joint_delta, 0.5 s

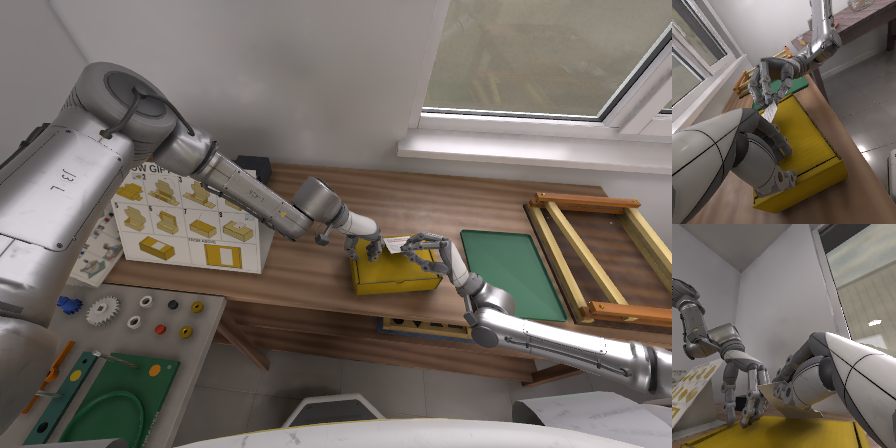R joints 5 62 -58 114 59 44 15, 486 -216 134, 46 84 -29, 62 -6 78, 0, tips 18 45 133, 25 56 136, 5 57 133, -11 57 129. L joints 91 24 -125 97 32 3 61, 508 -110 86, -10 -4 -99, -4 100 -3, 23, tips 15 -31 134, 25 -71 135, 6 -71 135, -11 -71 131. Torso joints 809. Base. Camera 130 -9 702, 63 -5 -78, -8 -100 0

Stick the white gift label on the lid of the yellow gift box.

R505511472477434472453500t493519492i497487494m501495497r500502501 L492502502498497499497513t498514502i500500499m500500500r500500500 B500500500
